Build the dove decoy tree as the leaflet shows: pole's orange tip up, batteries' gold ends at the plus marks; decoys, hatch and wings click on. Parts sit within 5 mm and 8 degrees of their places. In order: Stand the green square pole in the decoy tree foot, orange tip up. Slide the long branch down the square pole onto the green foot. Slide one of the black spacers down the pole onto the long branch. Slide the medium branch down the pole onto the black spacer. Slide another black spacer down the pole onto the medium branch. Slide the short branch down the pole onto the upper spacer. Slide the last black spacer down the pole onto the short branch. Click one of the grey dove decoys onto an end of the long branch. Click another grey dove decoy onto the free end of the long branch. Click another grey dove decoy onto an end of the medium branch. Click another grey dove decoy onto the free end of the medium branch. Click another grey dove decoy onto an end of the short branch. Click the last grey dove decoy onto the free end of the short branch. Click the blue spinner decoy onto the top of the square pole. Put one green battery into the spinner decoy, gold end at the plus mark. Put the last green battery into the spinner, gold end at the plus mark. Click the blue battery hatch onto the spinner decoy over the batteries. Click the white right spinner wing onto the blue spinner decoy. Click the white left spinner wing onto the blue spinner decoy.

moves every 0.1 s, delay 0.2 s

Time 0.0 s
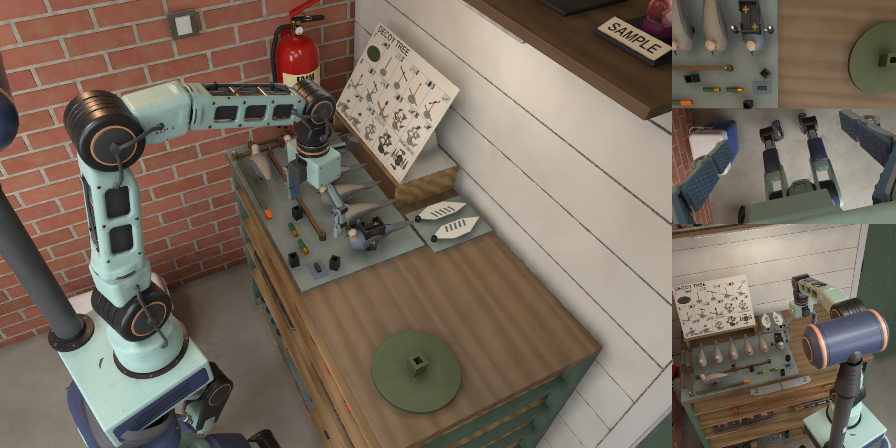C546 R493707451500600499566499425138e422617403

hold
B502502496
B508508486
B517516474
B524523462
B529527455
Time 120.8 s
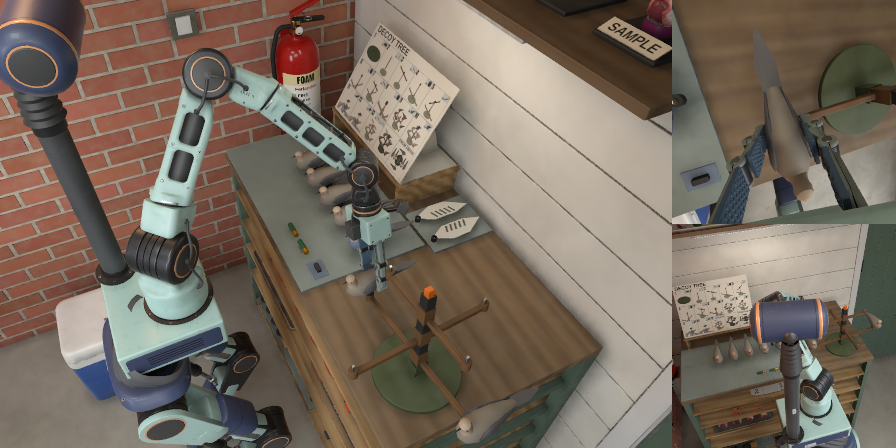C546 R527747443511597480549477416047e446631465

R501491498500500501500
hold
hold
R500497501
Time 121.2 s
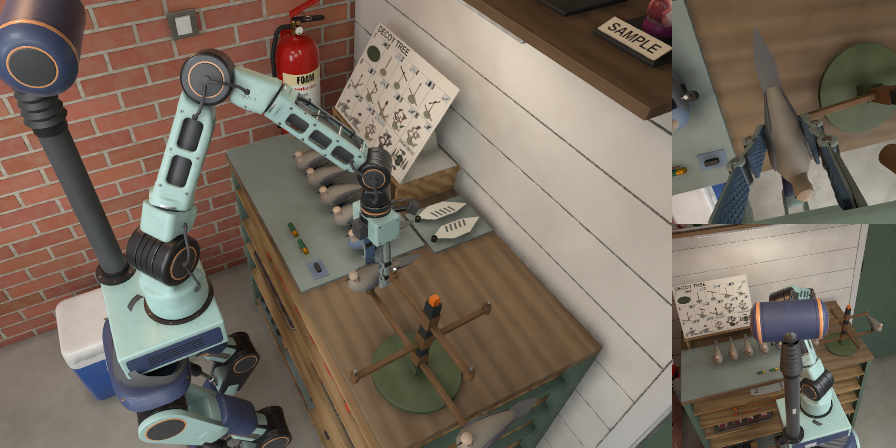C546 R528742441506599488550486414047e448629461

R500498501
R499502502496500498500
R499507503495500497500
R499509503494500497500
R499508502495500498500
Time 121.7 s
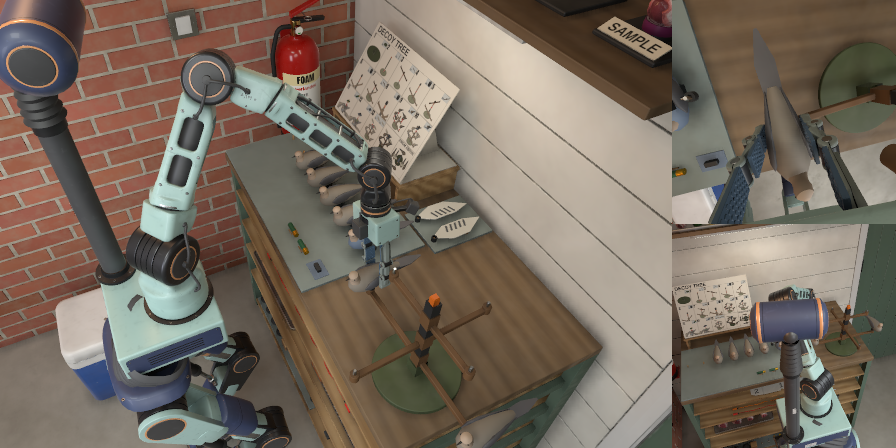C546 R527743442507599486550484415047e447630463

R499504501
R499501500499500499515
hold
hold
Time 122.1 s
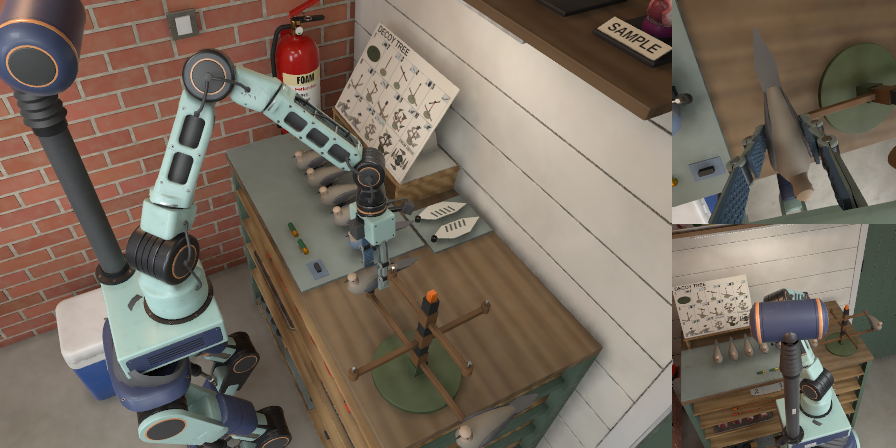C546 R527746443510598482549479415049e447631465

hold
hold
hold
R499487502
R498474505e487493495
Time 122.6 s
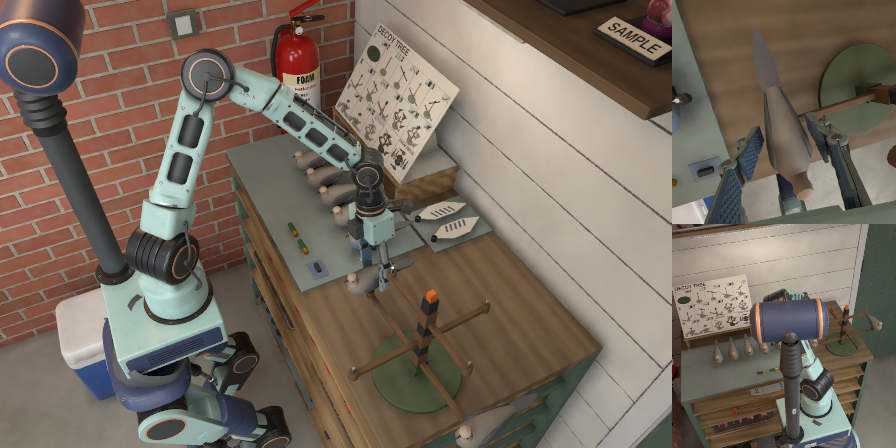C546 R527746443510598481549479416063e446631466

R497471508501500501500e486493495
R496478512501500501505
R495486523502501501500
R493493536502501502500
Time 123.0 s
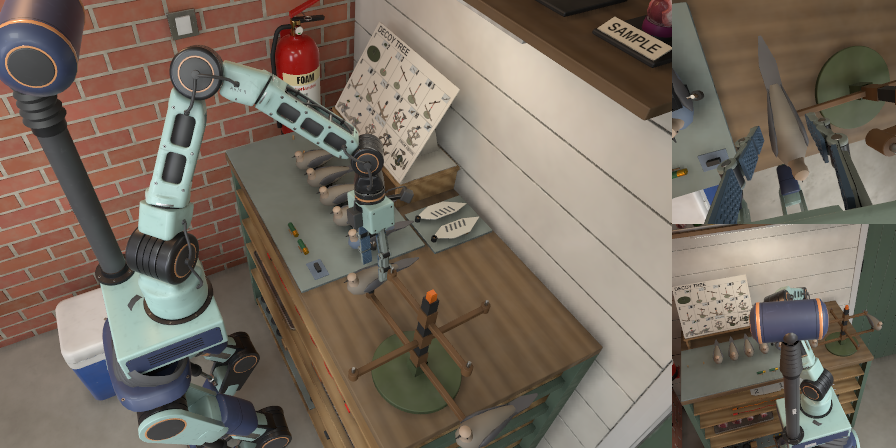C546 R526736445510598482549480415063e440628463

R491498546502501502500
R490501551503501502500
R489502553503501502500e494508516
R490504553503501501500e494509518
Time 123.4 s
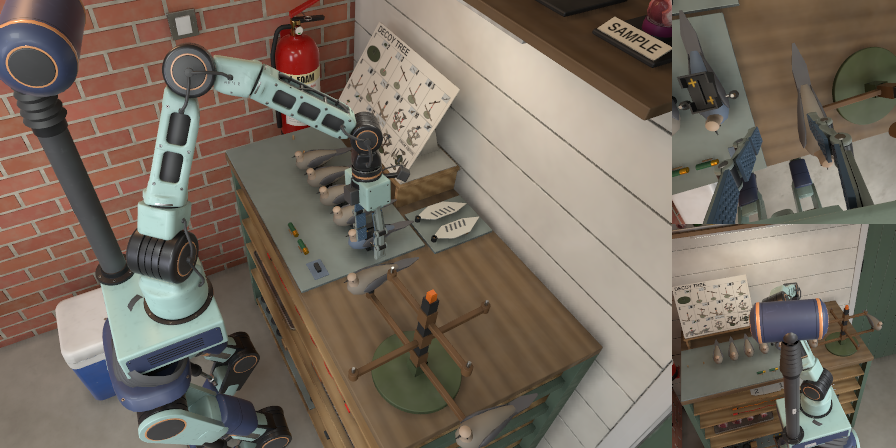C546 R523733462507599485548483414068e437629467

R489505553504501501500e495509517
R489505553504501502500e497510517
R489506553503500502500e498512517
R490507552503500501500e499513517
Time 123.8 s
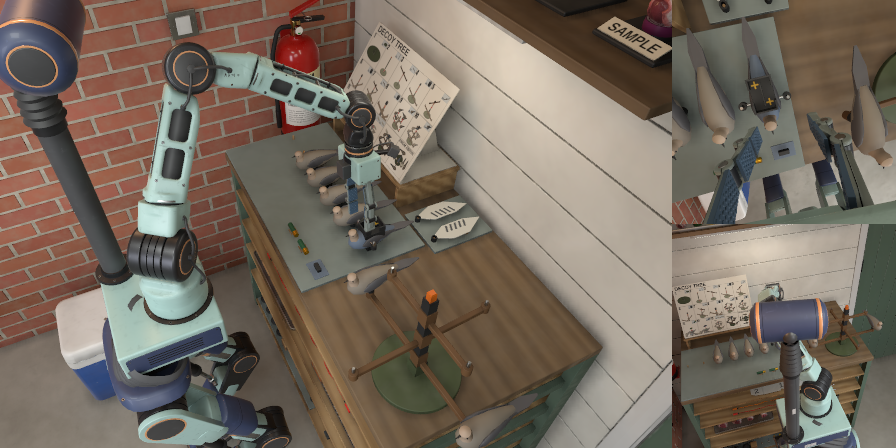C546 R518735485505599489547488413068e435633475

R490507551504501501500e499513517
R490508552504501502500
R490510551504501502500
R490511548504501501500
